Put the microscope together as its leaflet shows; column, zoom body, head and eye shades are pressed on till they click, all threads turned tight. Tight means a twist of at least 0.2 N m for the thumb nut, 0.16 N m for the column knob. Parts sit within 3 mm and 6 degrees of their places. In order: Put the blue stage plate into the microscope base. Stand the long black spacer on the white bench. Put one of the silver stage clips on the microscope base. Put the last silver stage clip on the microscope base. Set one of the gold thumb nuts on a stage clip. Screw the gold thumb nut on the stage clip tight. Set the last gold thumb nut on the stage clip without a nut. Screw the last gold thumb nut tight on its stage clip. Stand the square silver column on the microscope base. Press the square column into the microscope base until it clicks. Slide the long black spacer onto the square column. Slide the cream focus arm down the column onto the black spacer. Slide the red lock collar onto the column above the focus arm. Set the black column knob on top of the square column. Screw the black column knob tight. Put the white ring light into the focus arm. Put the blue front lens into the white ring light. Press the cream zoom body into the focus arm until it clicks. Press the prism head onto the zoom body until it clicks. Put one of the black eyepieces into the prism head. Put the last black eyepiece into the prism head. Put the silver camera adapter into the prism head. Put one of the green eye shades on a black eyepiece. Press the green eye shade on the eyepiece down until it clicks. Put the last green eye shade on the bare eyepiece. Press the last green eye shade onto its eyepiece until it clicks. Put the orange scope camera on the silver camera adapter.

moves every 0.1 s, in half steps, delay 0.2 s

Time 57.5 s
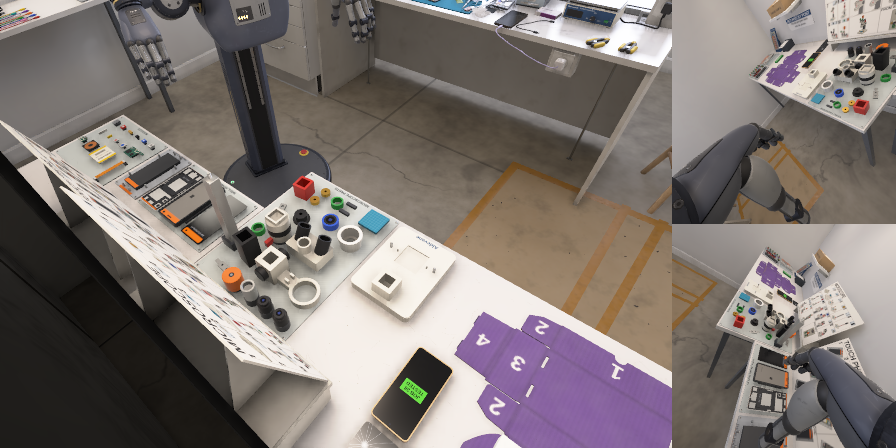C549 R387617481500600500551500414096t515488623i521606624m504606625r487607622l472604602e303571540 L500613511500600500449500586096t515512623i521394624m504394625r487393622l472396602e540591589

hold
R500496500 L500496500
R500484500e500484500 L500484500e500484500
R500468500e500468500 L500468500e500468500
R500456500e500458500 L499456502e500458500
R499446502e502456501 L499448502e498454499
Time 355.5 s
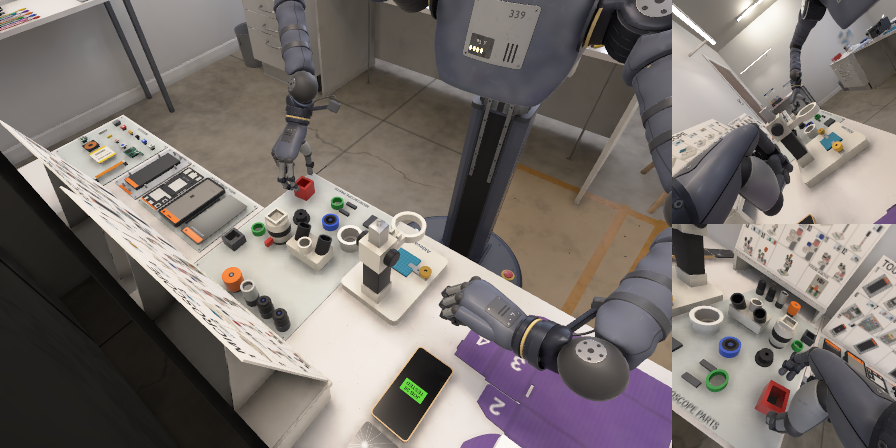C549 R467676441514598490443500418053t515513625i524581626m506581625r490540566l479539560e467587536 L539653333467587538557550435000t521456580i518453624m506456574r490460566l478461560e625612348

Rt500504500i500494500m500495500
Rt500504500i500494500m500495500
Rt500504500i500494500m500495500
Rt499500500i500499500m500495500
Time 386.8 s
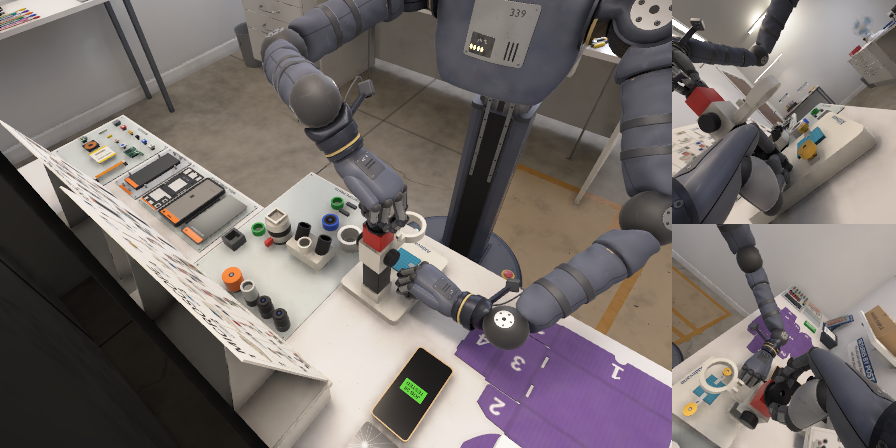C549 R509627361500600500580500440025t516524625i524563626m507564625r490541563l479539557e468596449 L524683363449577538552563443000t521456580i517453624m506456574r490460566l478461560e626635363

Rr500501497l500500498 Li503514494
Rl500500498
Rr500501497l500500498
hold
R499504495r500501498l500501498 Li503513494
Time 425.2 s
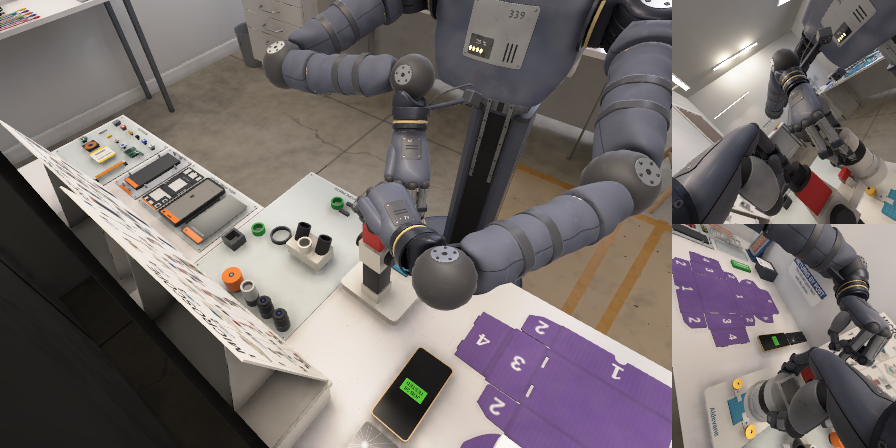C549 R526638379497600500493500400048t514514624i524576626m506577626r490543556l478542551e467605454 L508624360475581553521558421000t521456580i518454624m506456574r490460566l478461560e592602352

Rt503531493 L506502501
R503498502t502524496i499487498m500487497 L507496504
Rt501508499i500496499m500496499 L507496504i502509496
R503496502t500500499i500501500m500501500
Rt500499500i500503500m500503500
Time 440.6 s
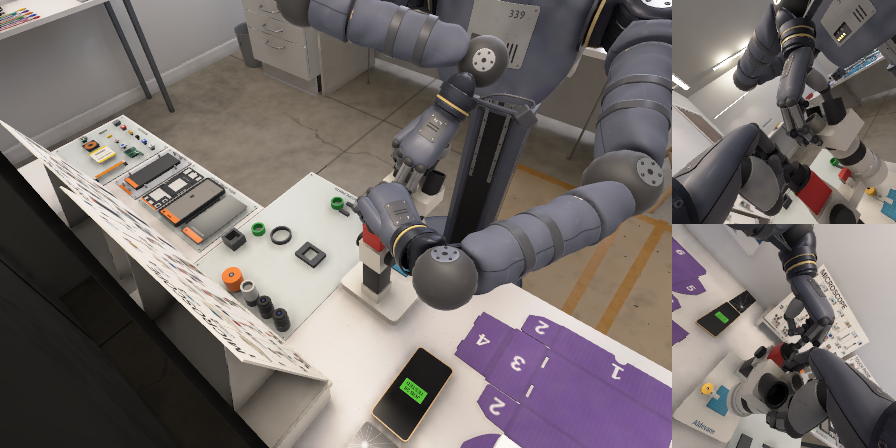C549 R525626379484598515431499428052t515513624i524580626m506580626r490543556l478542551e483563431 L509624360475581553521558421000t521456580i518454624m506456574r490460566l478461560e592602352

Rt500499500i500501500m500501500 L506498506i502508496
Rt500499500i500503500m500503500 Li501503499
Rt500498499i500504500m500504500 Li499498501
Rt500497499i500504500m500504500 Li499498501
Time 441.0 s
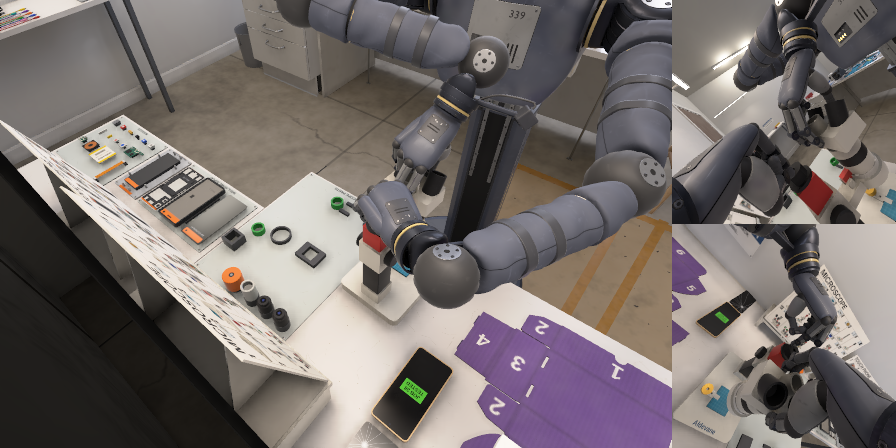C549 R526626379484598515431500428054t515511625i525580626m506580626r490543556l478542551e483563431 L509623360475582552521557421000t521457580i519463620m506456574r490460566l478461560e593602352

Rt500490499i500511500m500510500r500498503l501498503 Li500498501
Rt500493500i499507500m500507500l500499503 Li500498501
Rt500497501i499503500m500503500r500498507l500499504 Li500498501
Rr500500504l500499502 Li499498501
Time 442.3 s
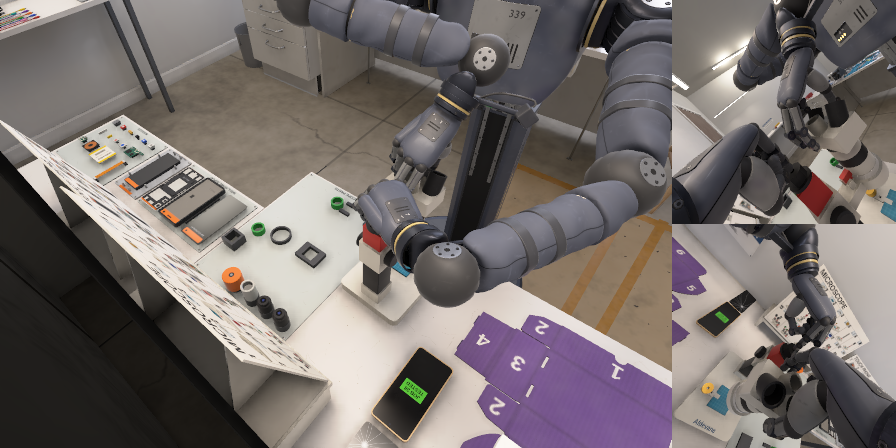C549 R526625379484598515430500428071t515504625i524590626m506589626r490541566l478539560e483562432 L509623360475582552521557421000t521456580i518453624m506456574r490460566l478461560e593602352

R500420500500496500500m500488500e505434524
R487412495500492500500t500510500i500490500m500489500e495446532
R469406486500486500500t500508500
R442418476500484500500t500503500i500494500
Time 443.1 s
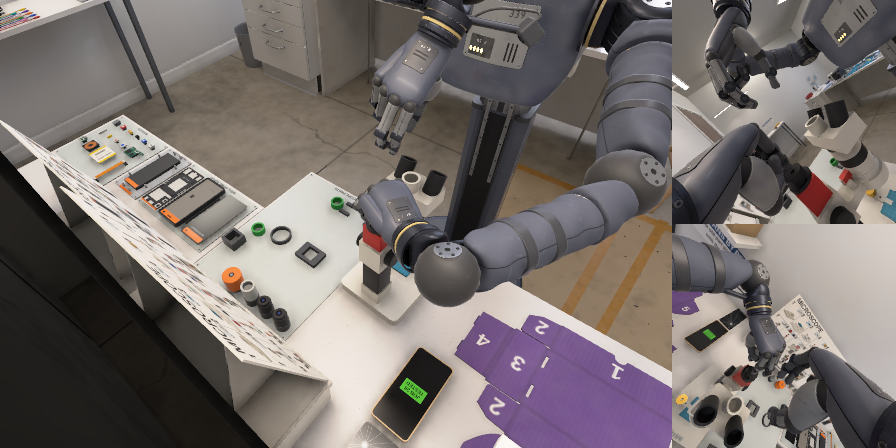C549 R514593373483598513440500420041t515518625i524574626m506574626r490540566l478539560e479545444 L509623360475582552521557421000t521456580i518452624m506456574r490460566l478461560e593602352

R402500454499476502500r500500501
R402504454499474502500i500502501m500503501
R401506456499472502500m500501501
R401514456499470502500
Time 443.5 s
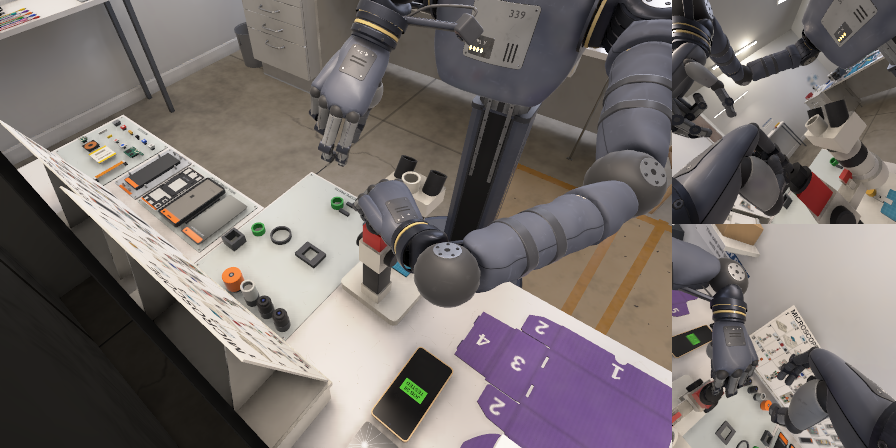C549 R494590363480597511454501411036t515521624i524572625m506572624r490541566l479539560e472550449 L509623360475582552521557421000t521456580i518452624m506456574r490460566l478461560e593602352

R405528456499468502500
R417550461499468502500
R429570468499468502500e495554485
R452592479499470502500e494560487
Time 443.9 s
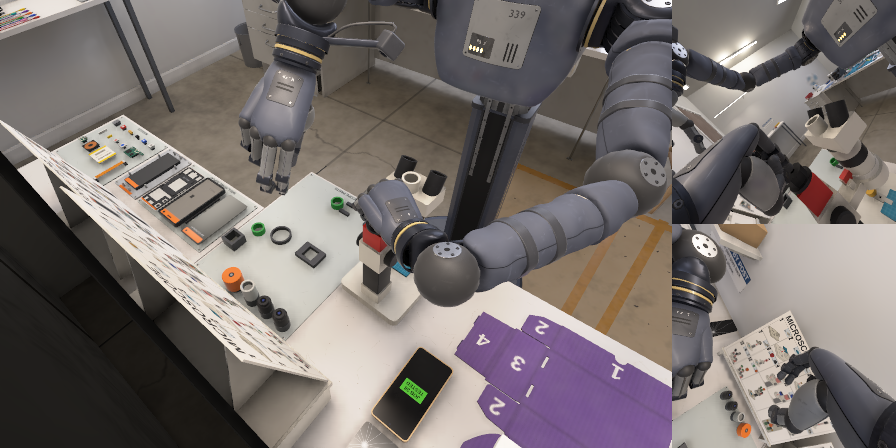C549 R472593352478597507474501403038t515520624i524573626m506574625r490540566l479539560e468558451 L509623360475582552521557421000t521456580i518452624m506456574r490460566l478461560e593602352

R475606488499470502500e493564492
R493614496499472502500
R501614503499474502500
R504616505499474502500
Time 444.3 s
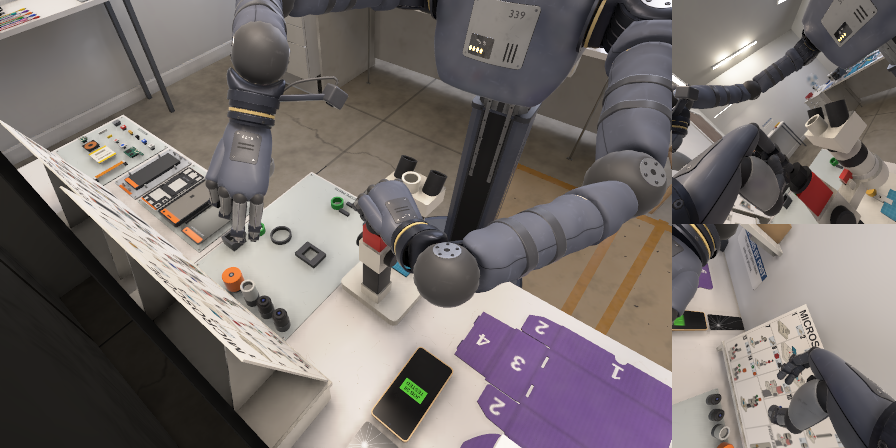C549 R461611346476597502496501400038t515520625i524573626m506574625r490540566l479539560e466569451 L509623360475582552521557421000t521456580i518452624m506456574r490460566l478461560e593602352

R504614505497476501500
R502614504498480499500e509562489
R502614504500482500500
R504612505499482502500
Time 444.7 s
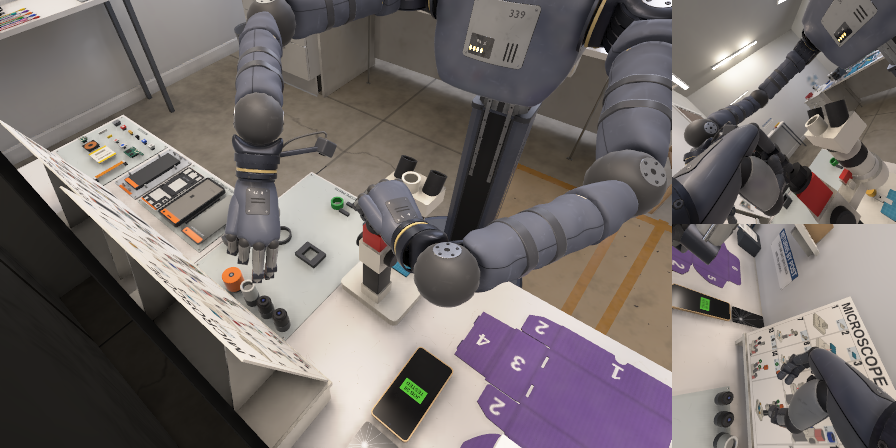C549 R460635346475597496515500401038t515520625i524573626m506574625r490540566l479539560e464583452 L509623360475582552521557421000t521456580i518452624m506456574r490460566l478461560e593602352

R504610505499484502500
R502600504499486502500
R504582505500490500500
R504548505
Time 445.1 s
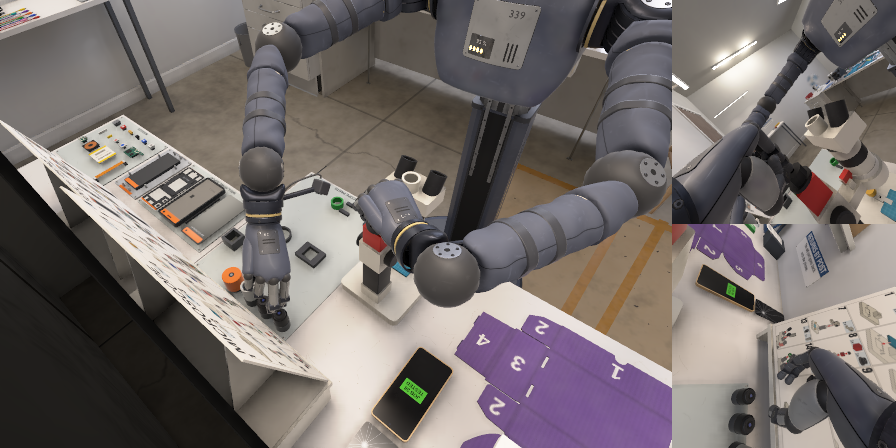C549 R460659346475597493528500404038t515520625i524573626m506574625r490540566l479539560e466596451 L509623360475582552521557421000t521456580i518452624m506456574r490460566l478461560e593602352

hold
hold
hold
hold
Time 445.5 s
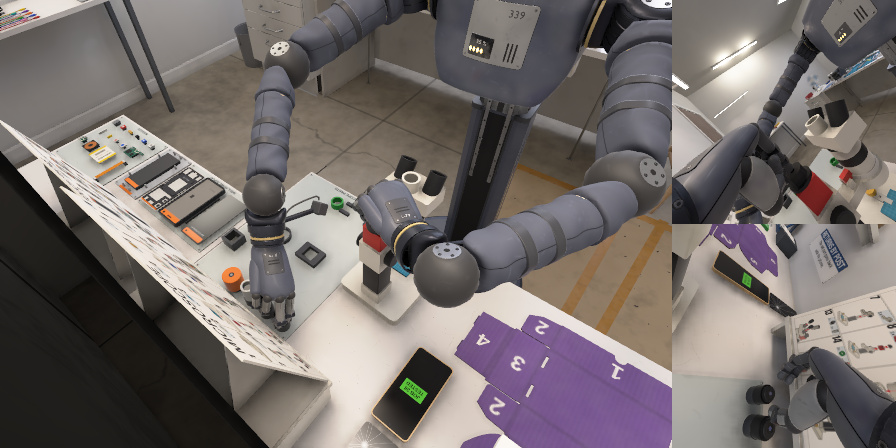C549 R460670346476597492532500405038t515520625i524573626m506574625r490540566l479539560e469603450 L509623360475582552521557421000t521456580i518452624m506456574r490460566l478461560e593602352

hold
R505518503
R505538503t500505500i500495500m500495500e522520478
R505546503t500506500i500494500
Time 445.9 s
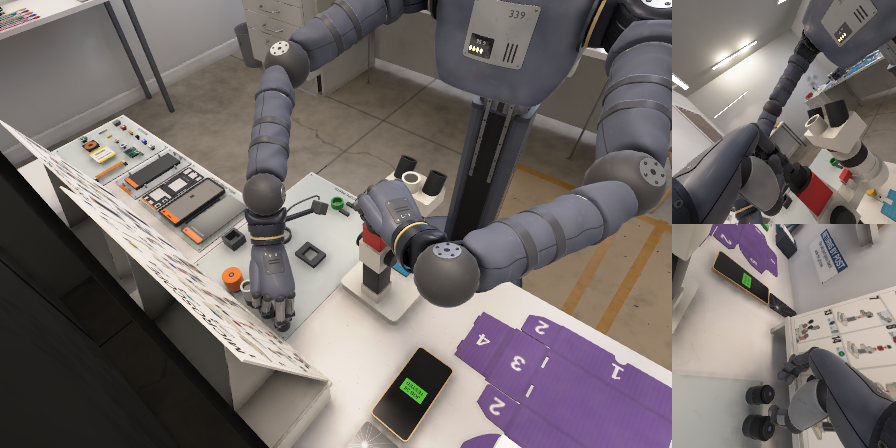C549 R460670346476597492532500405038t515520625i524573626m506574625r490540566l479539560e469602450 L509623360475582552521557421000t521456580i518452624m506456574r490460566l478461560e593602352

R503538502i500494500m500495500
R504524505t500505500i500494500m500495500
Rt500499500i500494500m500495500
Ri500494500m500495500
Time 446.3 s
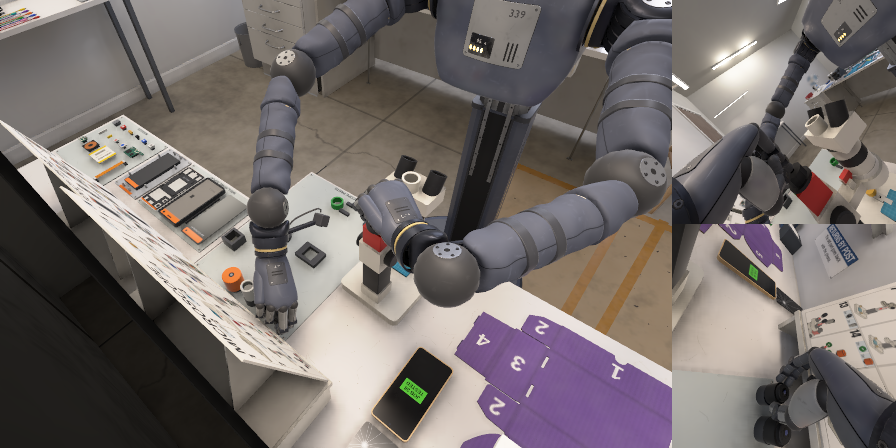C549 R460679346476597492532500405028t515525625i524567626m506568625r490540566l479539560e472606448 L509623360475582552521557421000t521456580i518452624m506456574r490460566l478461560e593602352

Ri500499500m500494500
Ri500501499m500494499
Rt500503499i500497499m500499499
Rt501509498i499494498m500498498r500500499l500500499
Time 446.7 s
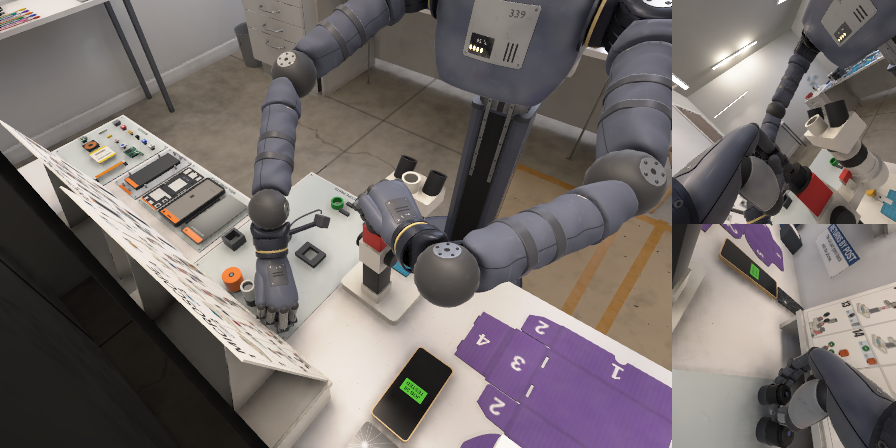C549 R461679346476597492532500405026t515522625i524563626m506562626r490540566l479539560e472607448 L509623360475582552521557421000t521456580i518452624m506456574r490460566l478461560e593602352

Rt501512498i499493499m500497498r500500497l500500497
Rt501512498m500495498l501500497
Rt501512498i499493499r500500497
R504494505i499493498r500500497l501501497
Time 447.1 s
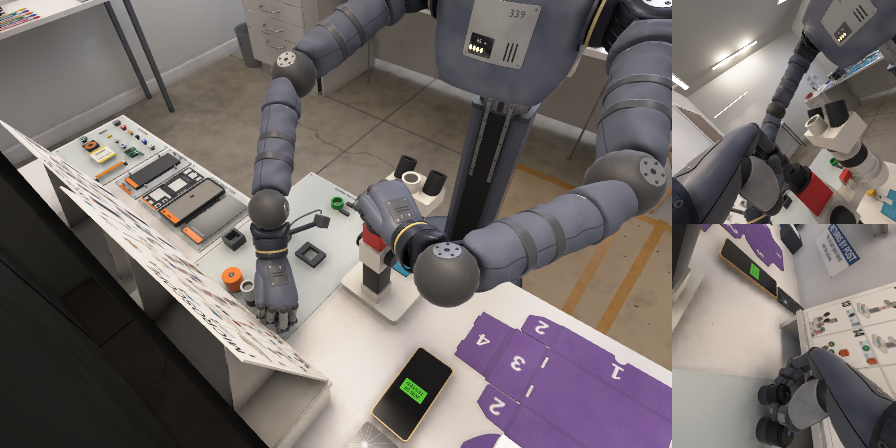C549 R460679346476597492532500405023t515524624i524562626m506562625r490540564l479539558e472607448 L509623360475582552521557421000t521456580i518452624m506456574r490460566l478461560e593602352

R502472504t501512497
R502442504500498500500i499492497m499494498r500500497l500500498
R502412504502490501500t501513497r500500497l500500498
R502392504504480505500t501514497l500500498e489450491
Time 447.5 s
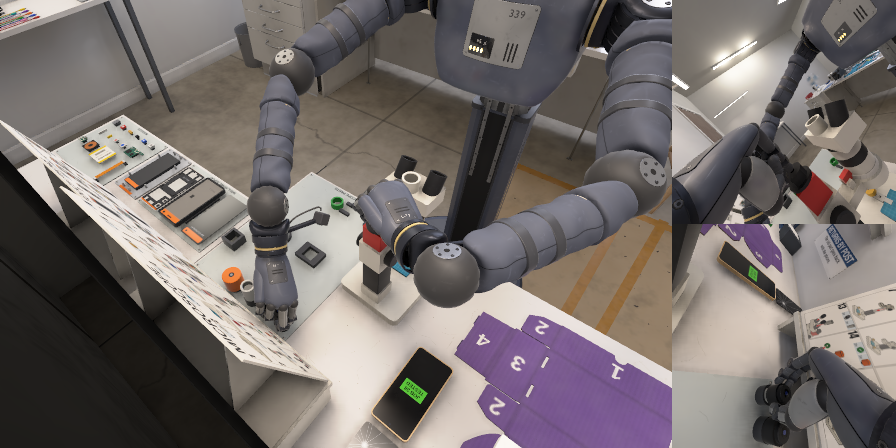C549 R460676346476597492532500405023t515524624i524562626m506562625r490540561l479540555e471606449 L509623360475582552521557421000t521456580i518452624m506456574r490460566l478461560e593602352

R505384503506474506500t502516497i498492498m500494498r500501497l500501498e494444487
R503384502507472508500t502516496
R505386503507468508500i498491497l500501499
R504386505507466508500m500493497r500501499l500501499
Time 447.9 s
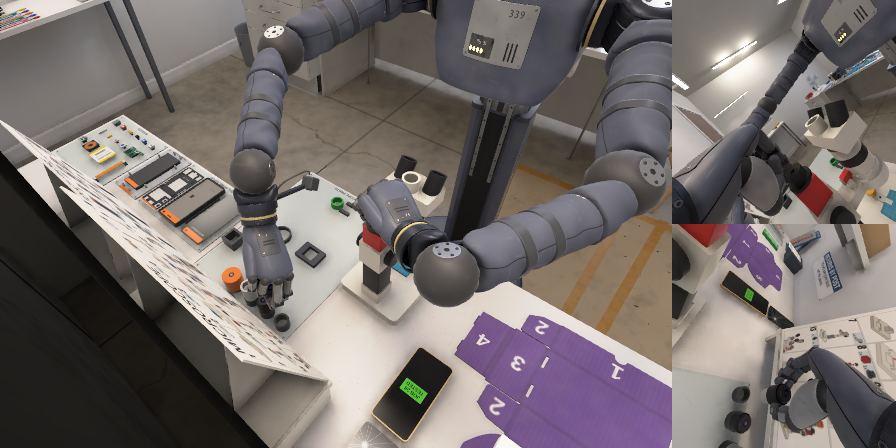C549 R460653346474596491546504411023t515524624i524562626m506562625r490540558l479540552e467595450 L509623360475582552521557421000t521456580i518452624m506456574r490460566l478461560e593602352

R506386506507464508500
R513388510507462511500e517446466
R527394521506458513500r499501499l500501499e513444478
R544402532506456513500e507450495
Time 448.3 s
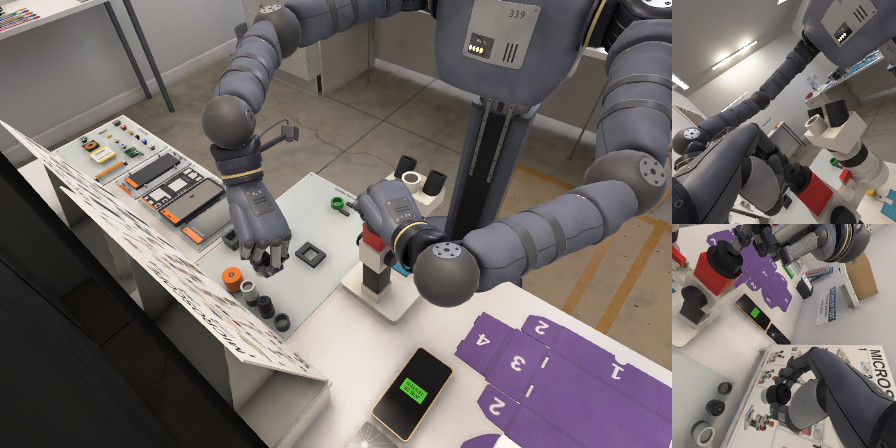C549 R461629346470595488566512426022t515524624i524562626m506562625r490541557l478541551e467584448 L509623360475582552521557421000t521456580i518452624m506456574r490460566l478461560e593602352

R562418545505454515500e500460504
R576434556503452515500
R586454564503452515500
R591468567501452514500
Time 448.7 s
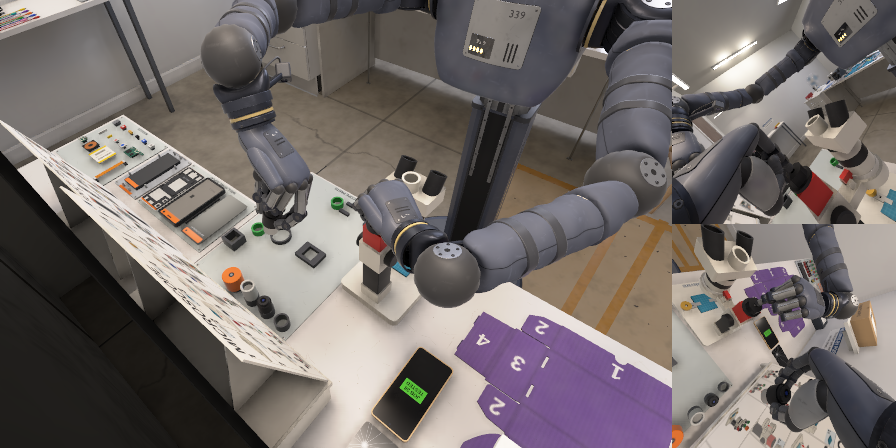C549 R471609353465592480585522452022t515524624i524562626m506562625r490542556l478542551e466573449 L509623360475582552521557421000t521456580i518452624m506456574r490460566l478461560e593602352

R593476566498452515500e491492520
R595482567498452515500e492488521
R596482570499456513500
R596484570497458512500
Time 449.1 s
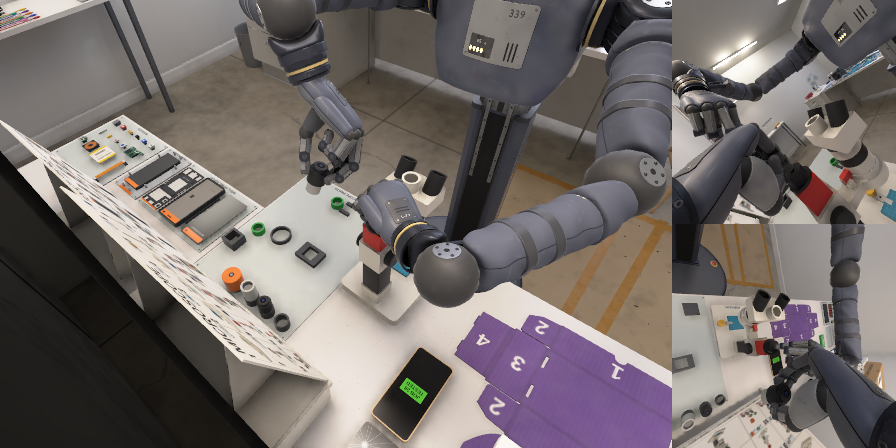C549 R489602366464587466593533485022t515524624i524562626m506562625r490542556l478542551e463570457 L509623360475582552521557421000t521456580i518452624m506456574r490460566l478461560e593602352

R595482567497462510500
R595486567495464509500e501490503
R595490567496468507500e503486499
R595498567496472507500
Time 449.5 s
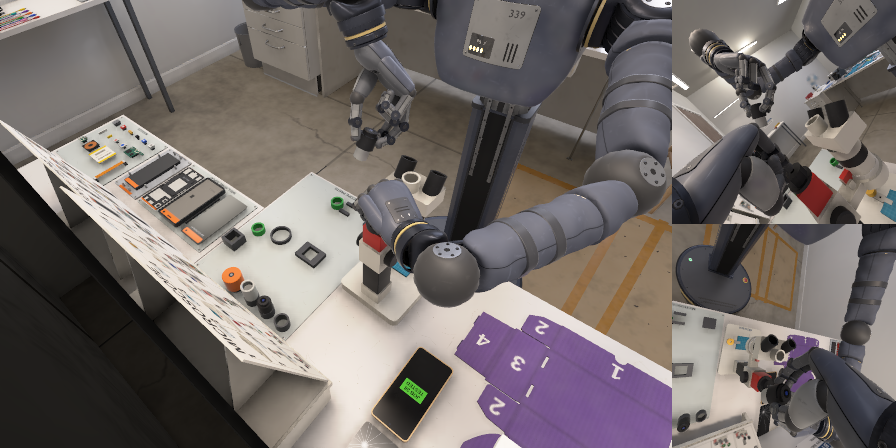C549 R508597380468583454590542512022t515524624i524562626m506562625r490542556l478542551e461567460 L509623360475582552521557421000t521456580i518452624m506456574r490460566l478461560e593602352

R586524559496474507500
R569550545495476504500
R536560518497482501500
R505556499499490502500
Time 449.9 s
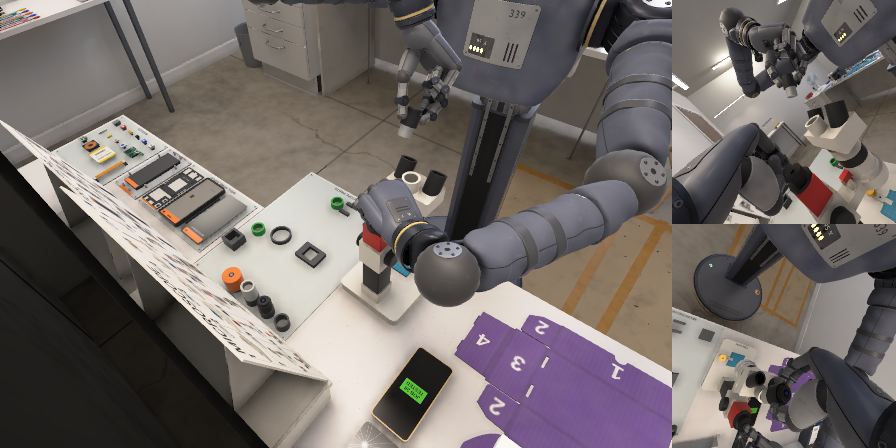C549 R527599393474579444583548529022t515524624i524562626m506562625r490542556l478542551e462564460 L509623360475582552521557421000t521456580i518452624m506456574r490460566l478461560e593602352

R494536494
hold
hold
hold
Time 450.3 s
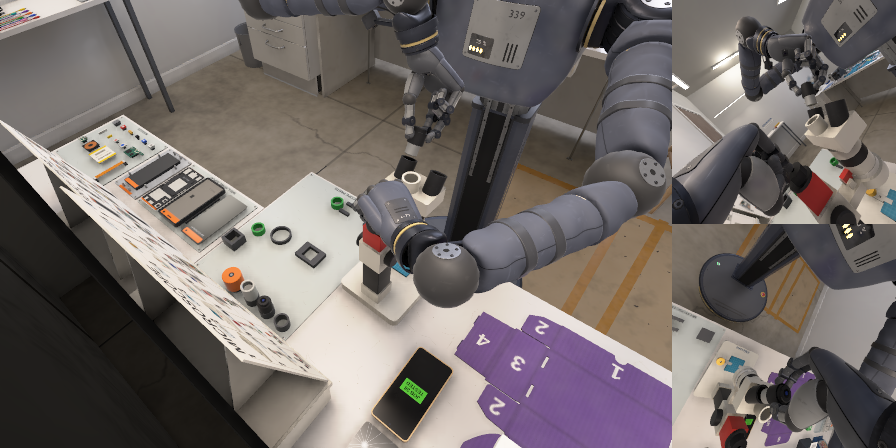C549 R528609393477578442581549533022t515524624i524562626m506562625r490542556l478542551e462570459 L509623360475582552521557421000t521456580i518452624m506456574r490460566l478461560e593602352

hold
hold
hold
hold
